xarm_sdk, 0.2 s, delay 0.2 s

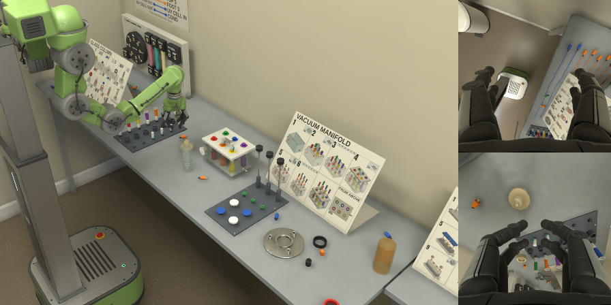R 482 -138 131, 7 18 -98, -94 35 0, 20, tips 19 -18 146, 18 18 146, -18 18 146, -18 -19 146. L 121 687 284, 0 -1 -100, 95 32 0, 126, tips 18 74 147, 18 -74 147, -18 -74 147, -18 74 147. Base. Camera -418 -1652 1204, 51 64 -58, 78 -62 0
right.set_servo_cartesian([482.2, -137.9, 130.6, -180.0, 11.3, -110.5])
right.set_gripper_position(137)
right.move_thumb(18.6, -18.3, 146.5)
right.move_index(18.4, 18.1, 146.4)
right.move_middle(-18.4, 18.1, 146.5)
right.move_ring(-18.4, -18.5, 146.3)
left.set_servo_cartesian([121.3, 686.9, 284.3, -179.8, 0.3, 108.9])
left.set_gripper_position(850)
left.move_thumb(18.4, 74.0, 146.6)
left.move_index(18.4, -74.1, 146.5)
left.move_middle(-18.4, -74.1, 146.5)
left.move_ring(-18.4, 74.1, 146.5)
base.move(0.0, 0.0, 0.0)

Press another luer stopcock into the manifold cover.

right.set_servo_cartesian([450.5, -49.6, 99.5, -179.8, 11.8, -110.0])
right.set_gripper_position(138)
right.move_thumb(18.9, -17.9, 146.7)
right.move_index(18.4, 17.8, 146.5)
right.move_middle(-18.4, 17.7, 146.6)
right.move_ring(-18.4, -18.7, 146.2)
left.set_servo_cartesian([121.3, 686.8, 284.3, -179.9, 0.3, 108.8])
base.move(0.1, 0.0, 0.0)
